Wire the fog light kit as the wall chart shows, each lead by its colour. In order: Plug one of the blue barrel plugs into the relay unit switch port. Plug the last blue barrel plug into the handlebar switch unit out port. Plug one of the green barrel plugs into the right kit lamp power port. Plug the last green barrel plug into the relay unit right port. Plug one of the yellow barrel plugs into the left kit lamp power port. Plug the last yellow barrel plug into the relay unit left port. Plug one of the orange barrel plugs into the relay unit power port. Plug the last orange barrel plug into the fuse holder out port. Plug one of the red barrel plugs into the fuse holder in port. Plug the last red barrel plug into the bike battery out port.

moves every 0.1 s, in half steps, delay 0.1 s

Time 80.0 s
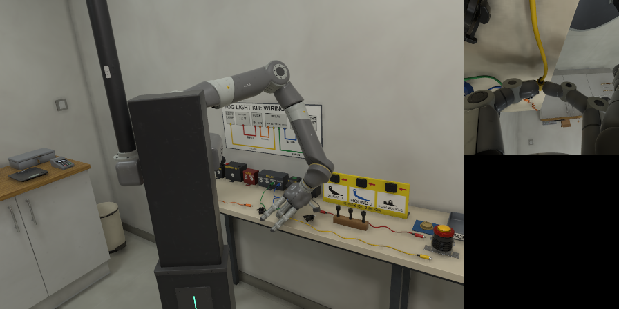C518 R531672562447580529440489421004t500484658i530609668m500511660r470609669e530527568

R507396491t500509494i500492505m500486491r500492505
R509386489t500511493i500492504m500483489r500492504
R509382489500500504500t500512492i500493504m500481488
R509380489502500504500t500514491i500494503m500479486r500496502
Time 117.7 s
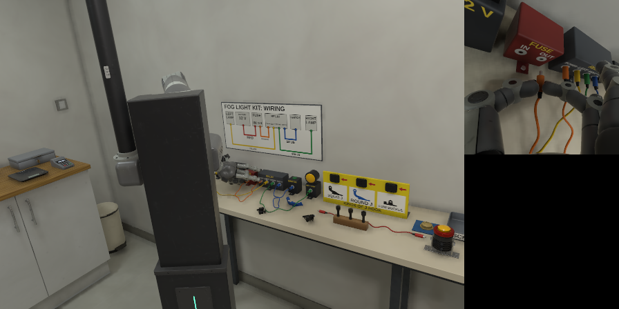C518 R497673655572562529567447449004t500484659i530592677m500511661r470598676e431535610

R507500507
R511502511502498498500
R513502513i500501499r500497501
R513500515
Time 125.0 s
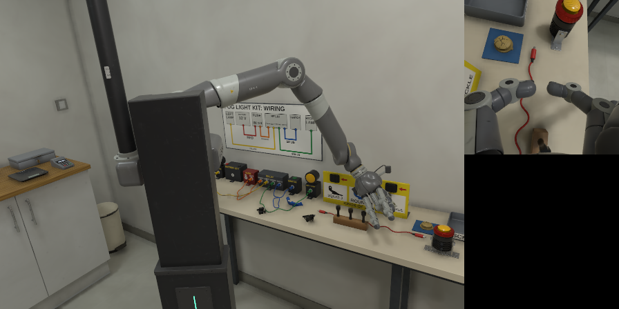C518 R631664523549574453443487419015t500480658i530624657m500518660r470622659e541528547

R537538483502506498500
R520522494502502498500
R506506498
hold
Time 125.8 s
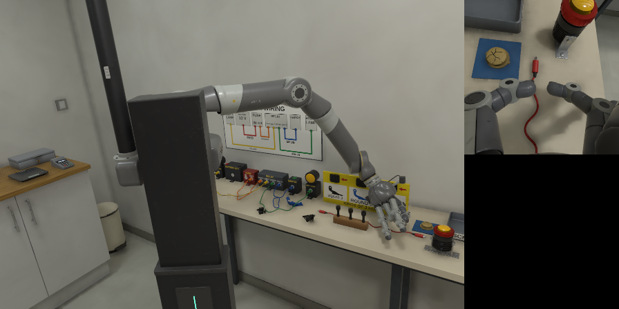C518 R640672518547574451438488422015t500480658i530624657m500518660r470622659e545544539

R535530481
R529526484
R521524488t500504500m500496500r500502498
R510518495t500505500m500495500
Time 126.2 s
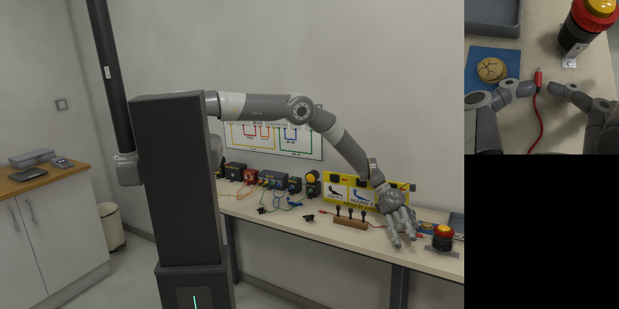C518 R647679514546574451437487423014t500480658i530624657m500517660r470622659e545560533

R502512500
Rt500504500m500495500r500503497
Rt500503500m500495500
Rt500501500m500495500
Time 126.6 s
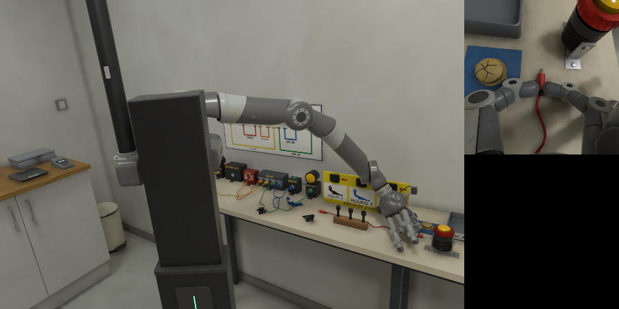C518 R648681514546574451438488423005t500484658i530624657m500512661r470621660e545562533

Rt500500499i500499501m500498498r500503497
Rt500502498i500497503m500495496r500501499
Rt500504497i500493506m500493495r500496503
R500500500t500506497i500492506m500491495r500494505
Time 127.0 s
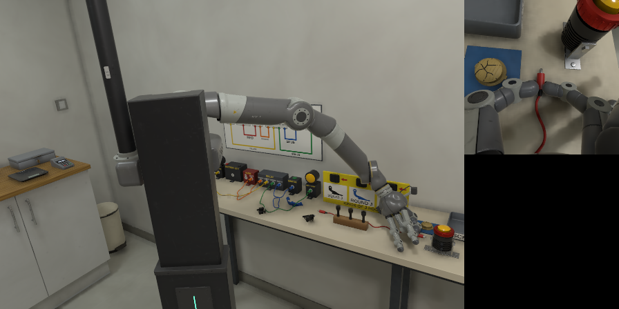C518 R647681514546574451438488423005t500484658i530623658m500512660r470620661e545562533

R498484502t500511494i500492506m500484490
R496464504500500500500t500515490i500492506m500477484r500495504
R491440511t500516490i500492505r500495504
R484422519i500492505m500477485r500495504
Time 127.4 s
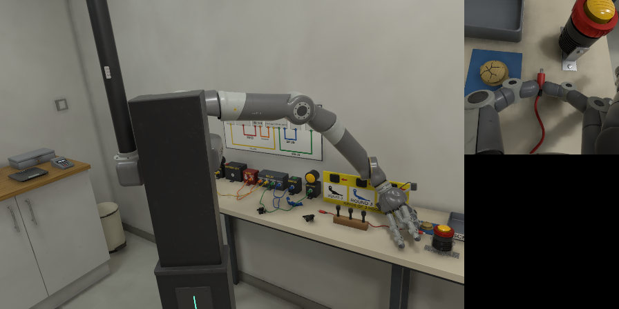C518 R647675514546574451438488423004t500484658i530613666m500511660r470614666e546557533

R479404532t500514491i500492505m500480487r500495503
R469394543t500516490i500492505m500477485
R462386551t500517489i500492504m500475484
R455384558498500500500i500492504
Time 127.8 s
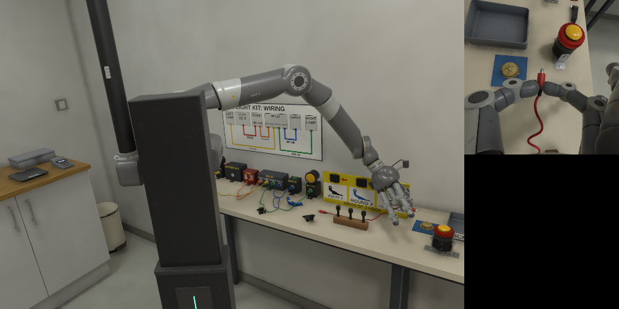C518 R640651524547574451438488422004t500484659i530602673m500512660r470603673e543527540

R451386560i500493504m500475483
R447388563t500517488
R443390563498498500500
R439394563498496500500
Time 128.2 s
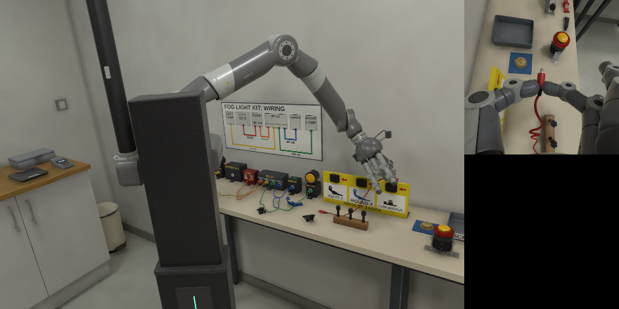C518 R630629535548573451439488422004t500484659i530595676m500511660r470602674e535509544

R435394564498494500500
R431396562498490502500
R427400562498486502500
R421404561500484500500e425416488
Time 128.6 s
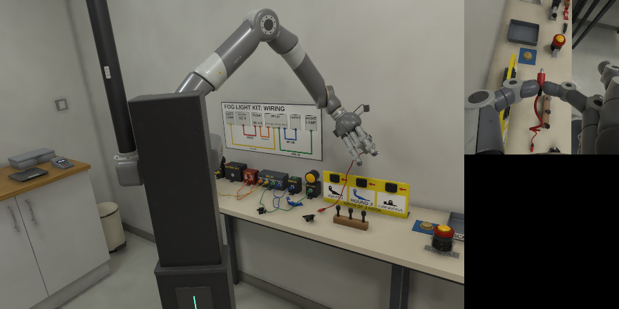C518 R615606549552572455445488417004t500484659i530595677m500511660r470602674e521487547

R417408561500482500500
R413412561500480500500
R407418562500476500500
R403424564500474502500
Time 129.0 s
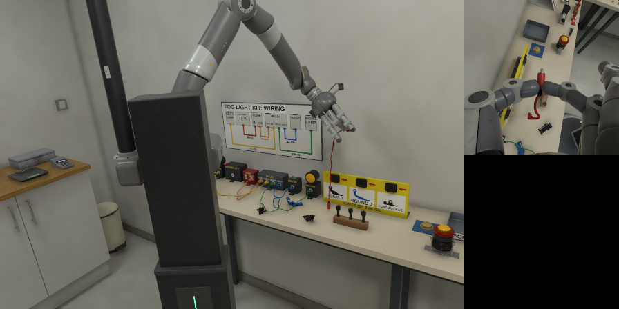C518 R597586563559572464458489410004t500484659i530595677m500511660r470602674e503469544

R399430567500474502500
R397438567500474502500
R395446569500472502500
R394452571500470502500
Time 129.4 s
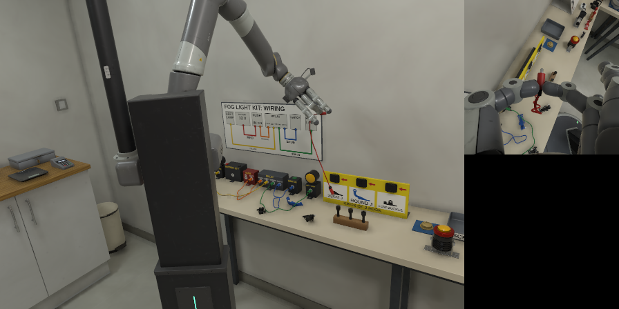C518 R575571578566572478478490403004t500484659i530595677m500511660r470602674e482457538

R392458573500470502500
R390464575500468502500
R390470577500468502500
R390476579502468504500
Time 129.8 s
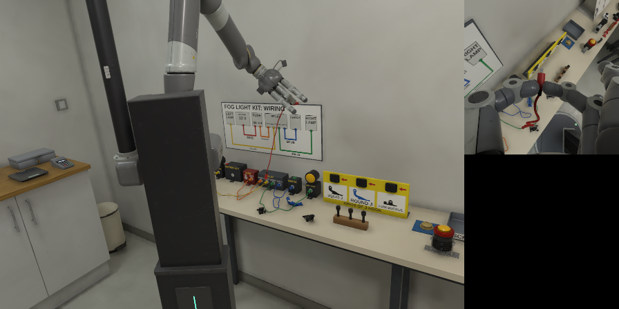C518 R551562594569572494502490401004t500484659i530595677m500511660r470602674e466452532

R390482579500468504500
R390486579500468504500
R390488581500468504500
R390492581500468504500
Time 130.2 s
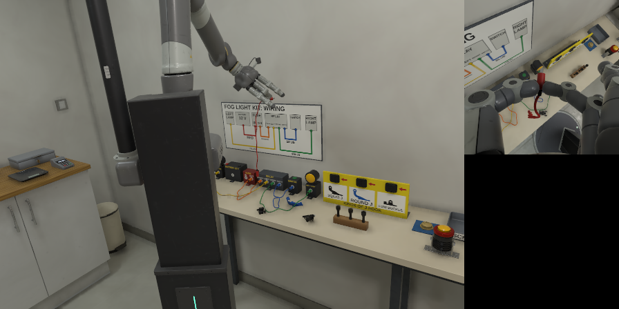C518 R523558614566574513529491405004t500484659i530595677m500511660r470602674e456450528

R390498581500470504500
R390502581500470504500
R391508583500470504500
R392512581500472504500t500516489i500499500m500478486e519508541
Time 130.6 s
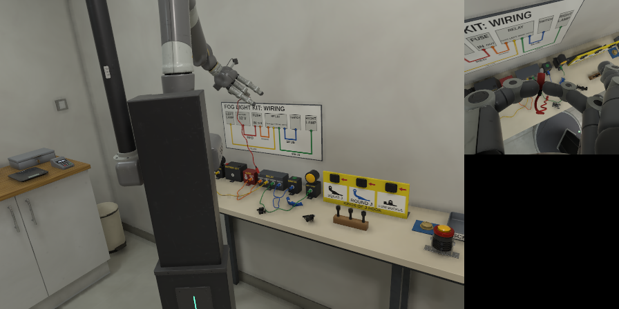C518 R498559633560575527550491414004t500484659i530595677m500511660r470602674e456451533

R394518579500476504500t500514490m500480488r500505497
R396524579502476504500t500516489m500478486
R394536577500478504500t500517488m500476484r500505497
R396548571500480502500i500501500
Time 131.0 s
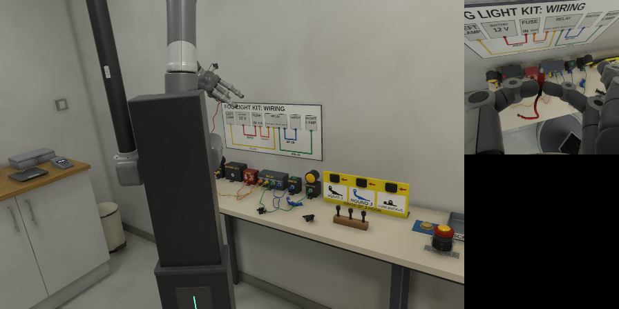C518 R475564650553577537564492424004t500484659i530594677m500511661r470605672e461455547

R409568562502482502500
R426588548502484502500
R457604520500486502500e510544577
R487612493500490502500e515540561
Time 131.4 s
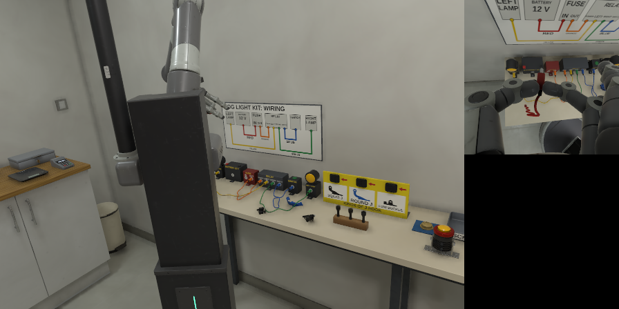C518 R458583661548577542573492432004t500484659i530595677m500511661r470607671e462464567

R514596475502494502500
R525576468502496502500
R526556470
R522538476
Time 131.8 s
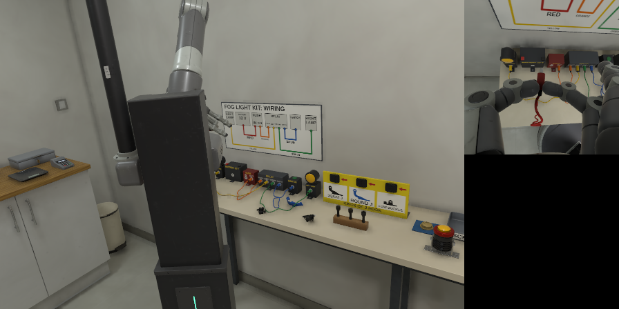C518 R462601655546577544575493434004t500484659i530595677m500511661r470607671e465470574

R515520487t500516488i500499500m500477485
Rt500513491i500497501m500483490r500499500
Rt500510493i500496501m500488493r500498501
Rt500509494i500499500m500489494r500500499
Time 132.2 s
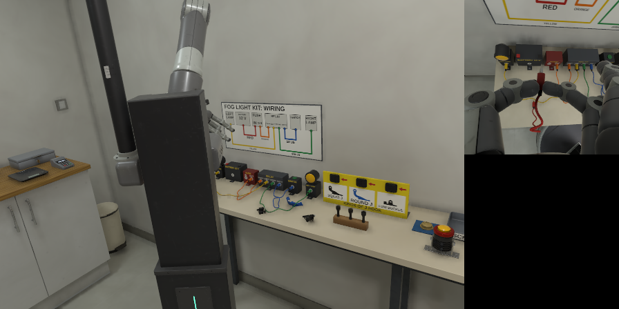C518 R464603654546577544575494434004t500484659i530592677m500512661r470605672e465470575

Ri500501500r500497502
R500500500500498500500i500502499r500496502
hold
R500500498
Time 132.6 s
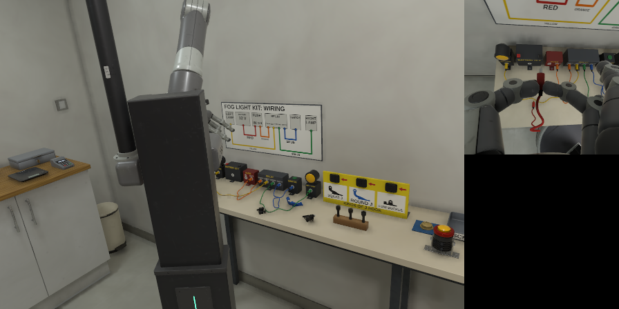C518 R464603654545577545575494435004t500484658i530593677m500512661r470602674e465470575

Ri500502499r500498501
hold
hold
R495508508500502500500
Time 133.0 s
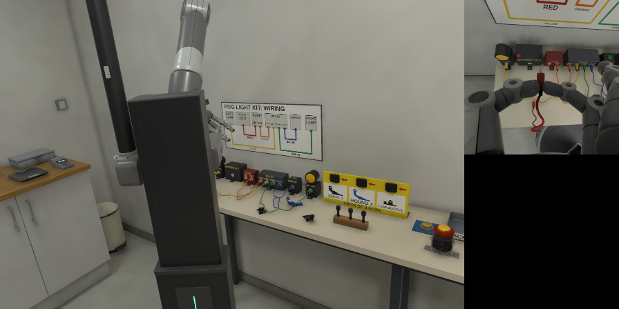C518 R464603654545577545575494435004t500484658i530594676m500512661r470600674e465470575

R490520519500504500500
R488538527500512500500
R486554529498522500500e487558563
R492568521496538496500e476574576
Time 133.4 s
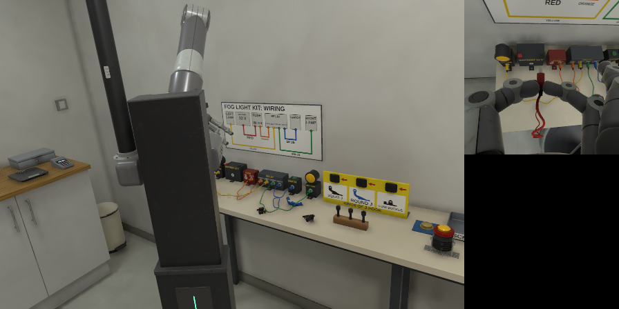C518 R462610658548577541571493429004t500484658i530594676m500512661r470600675e464475581

R500580506494550495500e460588580
R509586489489556493500t500509494m500487492r500499500e458594574
R516588475485558491500t500511493m500484491e465600565
R521594460479546492500t500512492m500482489r500498500e477602556
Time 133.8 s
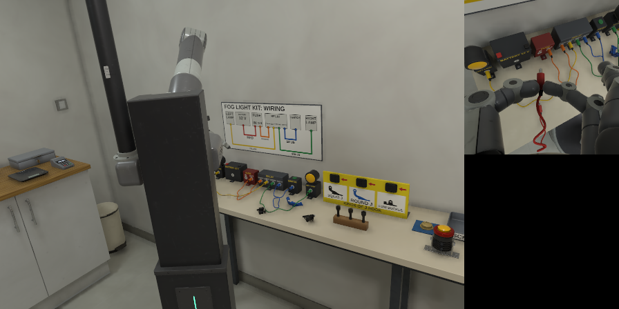C518 R463628657562577513538485409004t500484658i530594676m500512661r470599675e457494597

R520600456473526492500t500514491m500479487r500497501e488602547
R521602466471496492500t500515489m500477484r500496501e495598539
R526600480473468492500t500512492i500498501m500481488r500496502e498586528
R540582501479448492500i500499501e507562517
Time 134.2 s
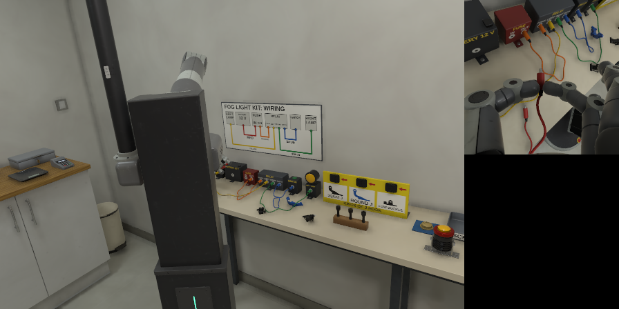C518 R469653649569572492530462413004t500485658i530594676m500512661r470595676e454521610

R552562520483440491500t500514491m500479486r500499501e519540508
R559550531485440491500t500515489i500501500m500477484e527534506
R559546535489444493500t500517488m500475482r500501500
R553540534494456495500
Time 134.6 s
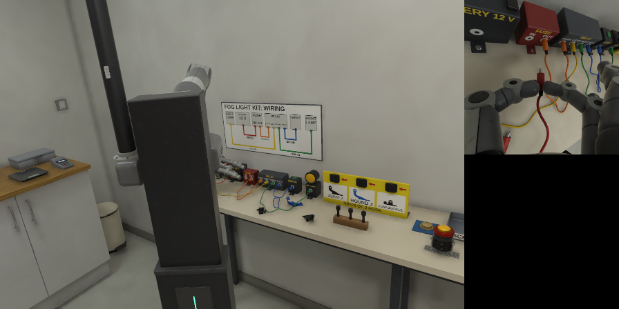C518 R479664654573567512557450435004t500485658i530594677m500512661r470594677e457529611

R546536526498470496500
R532528521500482500500
R521522514500490502500
R511510509
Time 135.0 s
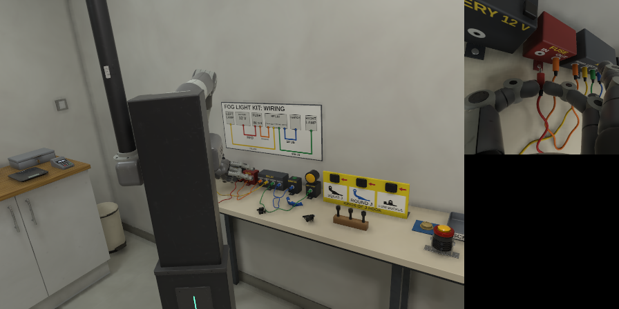C518 R488672659571566524567446448004t500485658i530594677m500512661r470595677e462535612

Rt500515490m500476484
Rt500512492i500497501m500481488r500498500
Rt500509494i500496501m500487492r500497501
R500500502t500508495i500498501
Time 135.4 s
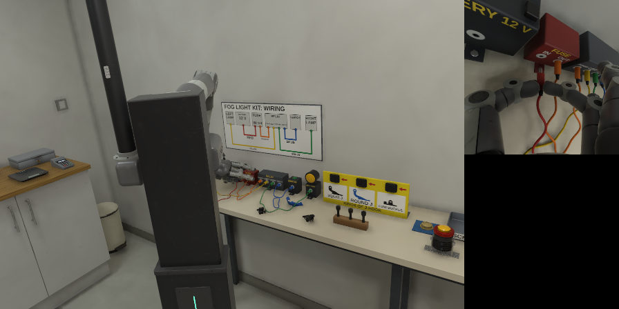C518 R489673660571566525568447449004t500485658i530592677m500512661r470593677e463536612

R505502508502502498500i500501500r500501500
R509502511504504498500i500502499
R511502515
R513500517
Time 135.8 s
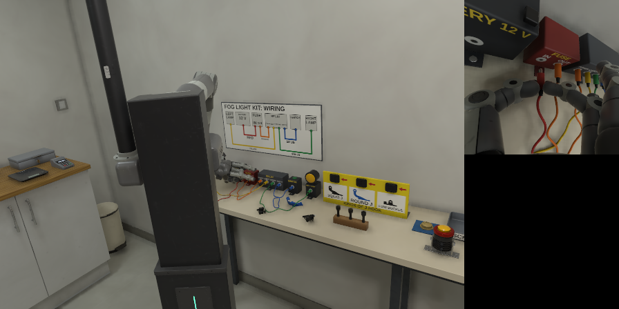C518 R490673662572565525566447447004t500485658i530593677m500512661r470594677e463537612

R511500513
R507498509
R504498506
R504500504
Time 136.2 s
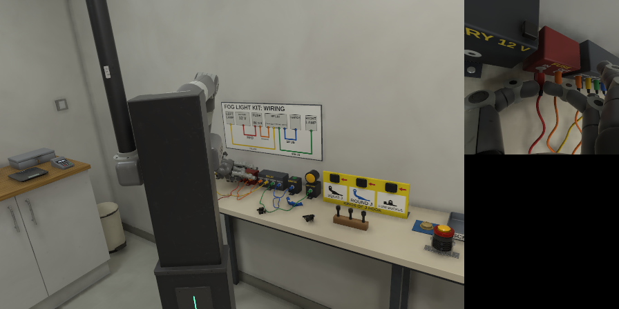C518 R492673665572565525566447447004t500485658i530593677m500512661r470594677e464538612

R504500506t500509494i500501500m500486491r500501499
R506498505t500510493m500483489
R506498505t500512493m500481488
Rt500513491m500479486
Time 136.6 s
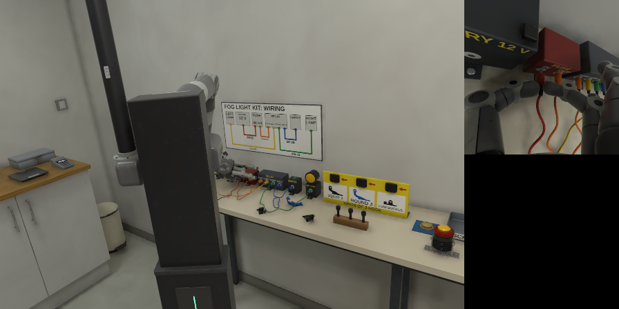C518 R493673665572565525566447447004t500485658i530594677m500512661r470594676e464538612

R506498505t500515490m500476484
R509498509t500516489m500474482
R515498517
R522496524e514508499
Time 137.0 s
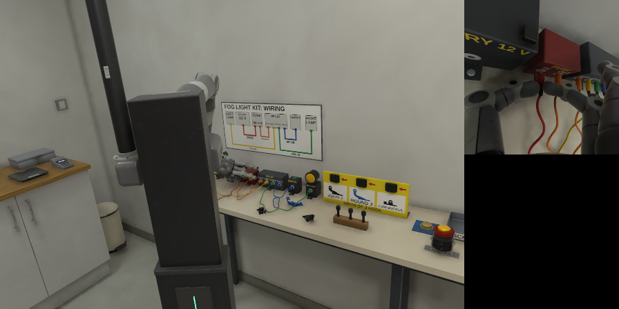C518 R493673665572565524566447447004t500485658i530594677m500512661r470595676e464538612

R522496522502500498500e512508499
R515498515e508506499
hold
hold
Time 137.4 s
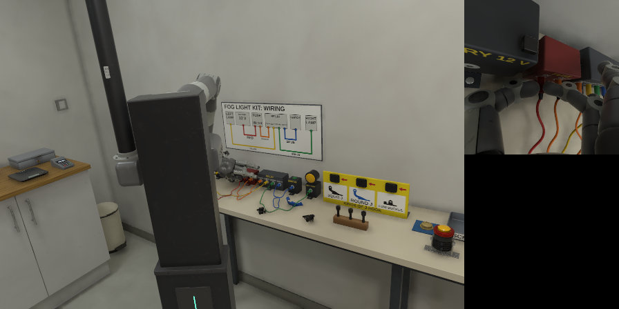C518 R495673668572565524566447447004t500485658i530594677m500512661r470595676e466540612

hold
R504498502
R498498498
R498500496
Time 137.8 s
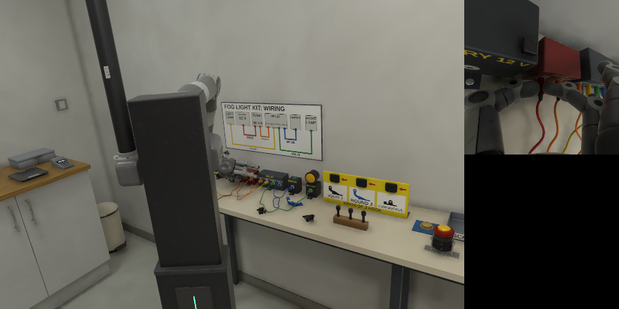C518 R495673668572565525566447447004t500485658i530594677m500512661r470595676e466540612

Rt500513492m500480487
R498500498t500504497m500493496
R500500500t500499500m500501500
Rt500498500m500502500
Rt500496500m500504500
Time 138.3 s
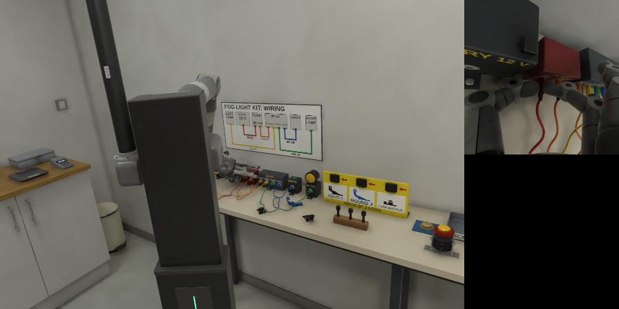C518 R495673668572565525566447447004t500484658i530594677m500512661r470595676e465540612

Rt500494500i500506497m500507500r500505497
Rt500496500i500517491m500505499r500516491
Rt500498500i500517491r500517491
Ri500516490r500521487
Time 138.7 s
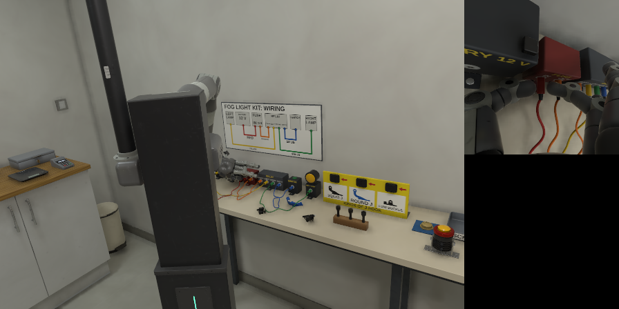C518 R495673668572565525566447447015t500479658i530605671m500518661r470604671e465540612

R498498498i500514490r500515489
R483490493500496500500i500512491r500511492
R467480485502488502500i500508493
R450476472506470505500t500501500r500503497
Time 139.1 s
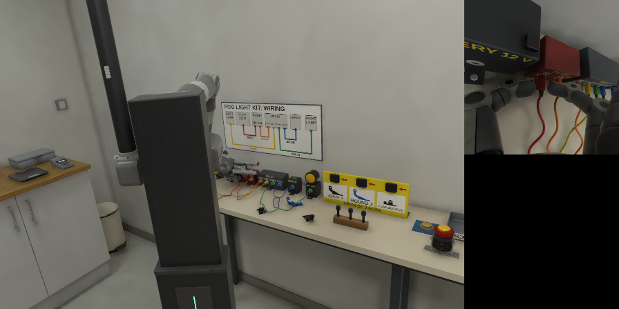C518 R491671666570565528569448449016t500479658i530622660m500518660r470623658e464536611

R439478461509452507500i500504497e501444492
R436486455507444511500i500503497r500501499e519450488
R440490457507442513500i500504496e535464487
R445494460507442513500i500502498
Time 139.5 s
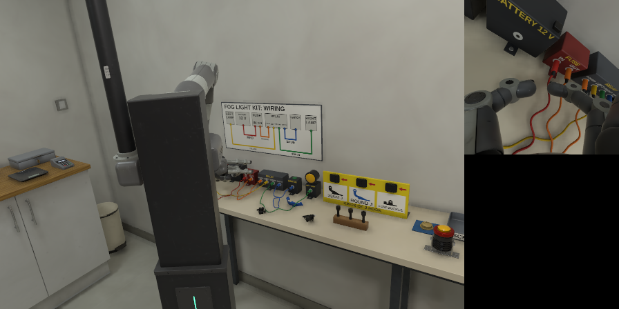C518 R478667659552567553585455474015t500480658i530623658m500518660r470624657e465527610

R445496462505442516500i500501499
R447496464505440516500
R451498464505440516500
R453500464501444516500
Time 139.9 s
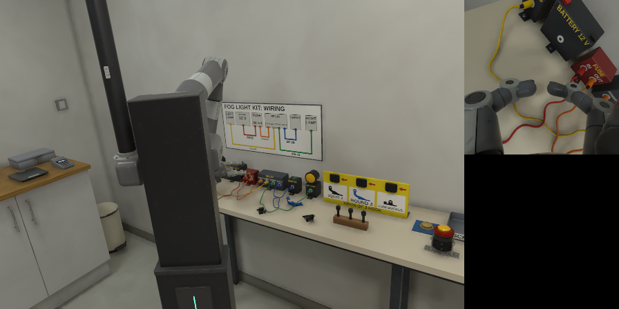C518 R465666651517568571593464512015t500480658i530624657m500518660r470624657e475523607

R451500466499444516500
R449500466499444516500
R447502462497444516500e531496487
R447504462495444514500e510496495
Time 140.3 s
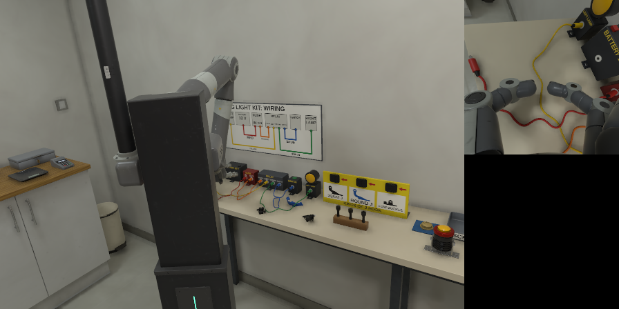C518 R451666642474568568580476554015t500480658i530625657m500518660r470624657e487522603

R443508461493444513500e500500500
R441512461491448513500e494506504
R451516470493462509500
R468518483496478504500
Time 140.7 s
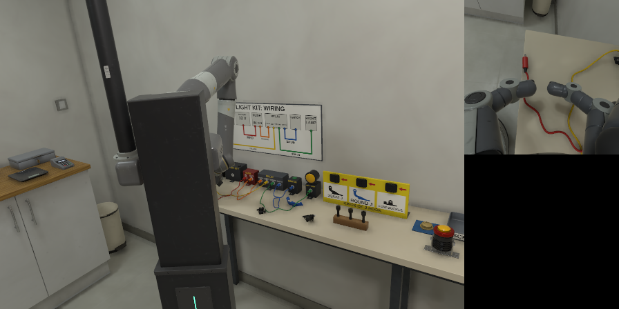C518 R438668633447568550557485581015t500480658i530625657m500518660r470624657e485523604

R483514493498490502500
R494506499
hold
hold
R485512511
